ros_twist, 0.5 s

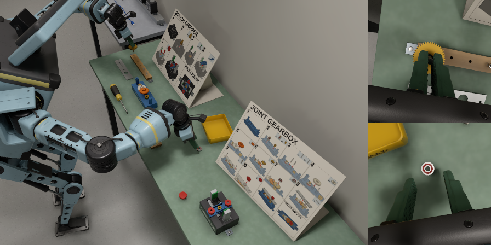R 669 -380 61, 38 -7 -92, -16 -99 1, 38. L 554 317 96, 34 7 -94, 17 -98 -1, 7. Base. Camera 358 -1254 1184, 20 65 -74, 96 -29 0

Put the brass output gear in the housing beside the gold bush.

right_twist: {linear: {x: 0.000, y: 0.000, z: 0.000}, angular: {x: 0.00, y: 0.00, z: 0.00}}
right_gripper: {position: 0.038}
left_twist: {linear: {x: 0.025, y: -0.196, z: 0.064}, angular: {x: 0.00, y: 0.02, z: -0.48}}
left_gripper: {position: 0.000}
cmd_vel: {linear: {x: 0.000, y: 0.000}, angular: {z: 0.000}}
